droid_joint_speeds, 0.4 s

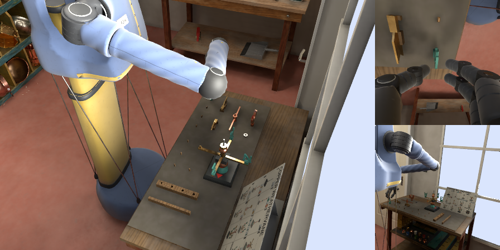R joints 75 5 -107 106 -61 -18 9, 487 242 101, -6 25 -97, -100 4 8, 27, tips 0 -26 177, 15 24 178, -15 24 178. Torso joints 905. Base. Camera 887 -1278 1413, -24 65 -72, 95 32 -3

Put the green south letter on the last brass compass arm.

[-0.07, 0.00, -0.07, -0.07, 0.12, -0.07, -0.08, 0.82, 0.000, 0.000, 0.000, 0.000, 0.000, 0.000, 0.000, 0.000, 0.000, 0.000, 0.000, 0.000, 0.000]
